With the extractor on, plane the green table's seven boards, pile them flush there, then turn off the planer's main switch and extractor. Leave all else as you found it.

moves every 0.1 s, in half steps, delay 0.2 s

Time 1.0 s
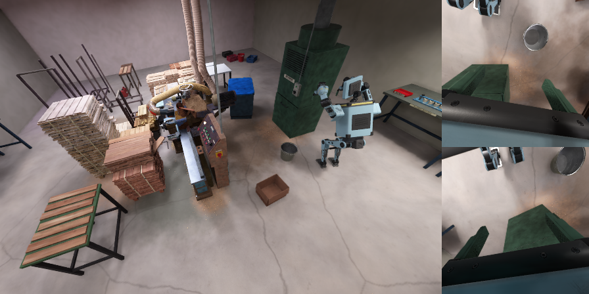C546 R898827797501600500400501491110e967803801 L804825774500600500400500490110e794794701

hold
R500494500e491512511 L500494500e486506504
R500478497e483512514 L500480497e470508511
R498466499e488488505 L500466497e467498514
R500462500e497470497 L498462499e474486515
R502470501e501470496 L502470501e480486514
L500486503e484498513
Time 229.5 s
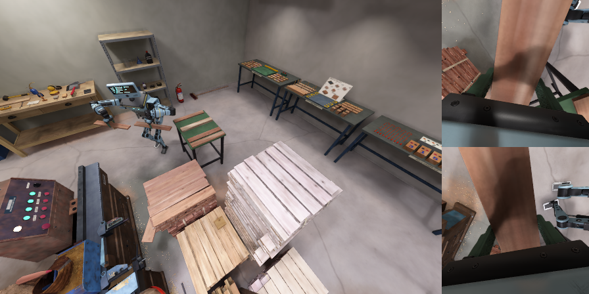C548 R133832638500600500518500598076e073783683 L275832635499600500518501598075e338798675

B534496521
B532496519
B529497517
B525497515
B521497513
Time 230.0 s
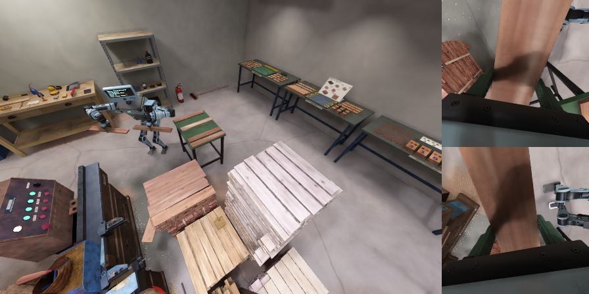C548 R137832614500600500510500599076e073783655 L278832623499600499510501599075e337798668

B518498511
B515498509
B511498507
B507499505
B504500502
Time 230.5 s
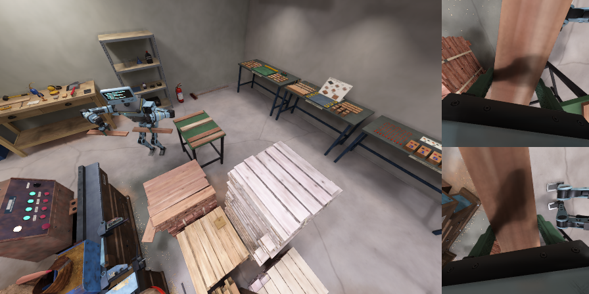C548 R139832601500600500506500600076e074783641 L280832616499600500506500600075e338798664

hold
hold
hold
hold
hold
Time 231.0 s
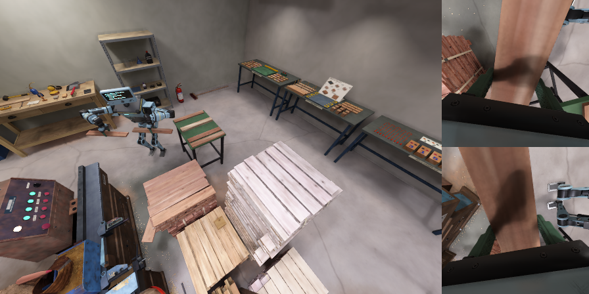C548 R140832600500600500505500600076e074783640 L281832615499600500506501600075e338798663

hold
hold
hold
B503502498
B506505494
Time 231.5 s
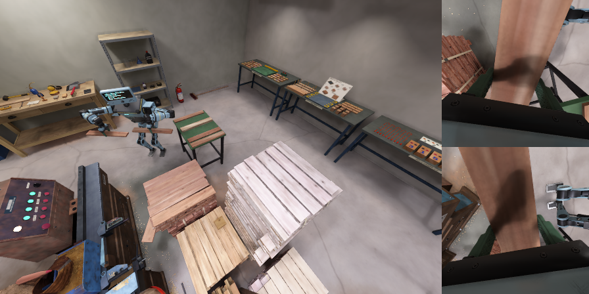C548 R140832600500600500505500600076e074783640 L281832615499600499506501600075e338798663

B510508490
B514511487
B518514485
B521516482
B525518478
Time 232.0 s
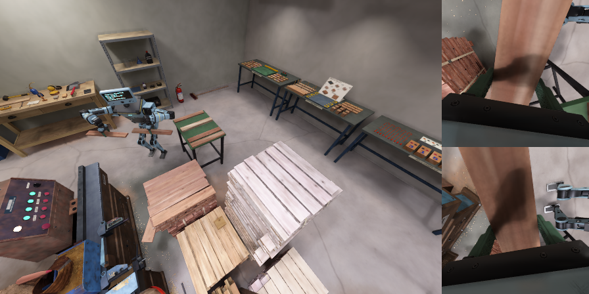C548 R140832597500600500509500600076e076783638 L281832608500600499509501600075e340798652

B528521475
B531523472
B534525470
B537527467
B540529465
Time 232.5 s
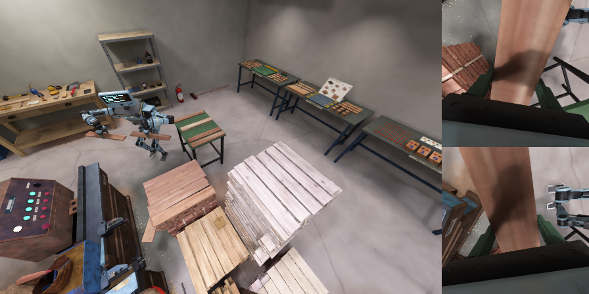C548 R139832587500600500518500598076e080783634 L281832585499600499518501598075e344798622

B542531463
B544532461
B546533459
B548534458
B549536456
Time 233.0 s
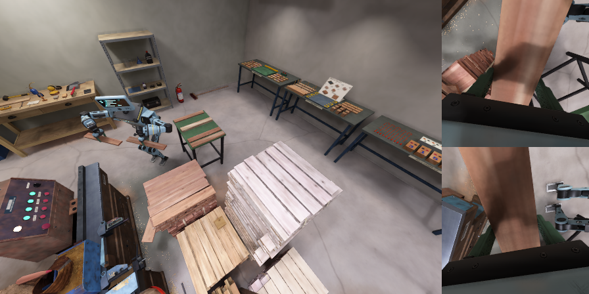C548 R137832572500600500531500595076e084783627 L277832550499600500531501595075e344798577

B551537455
B551537455
B552537454
B552537454
B553538454
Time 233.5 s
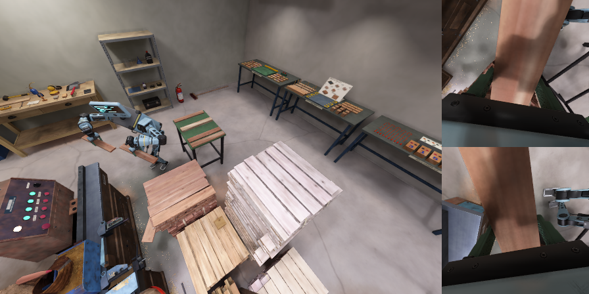C548 R131832555500600500547500588076e088783618 L265832510499600500547501588075e336798525

B553538454
B552537454
B551537455
B549536456
B548535457
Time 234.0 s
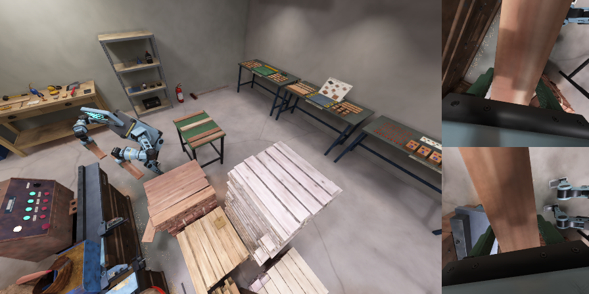C548 R122832539500600500561500579076e091783608 L246832471499600500561500579075e319798474

B547534458
B546533460
B543531462
B540529465
B538528466
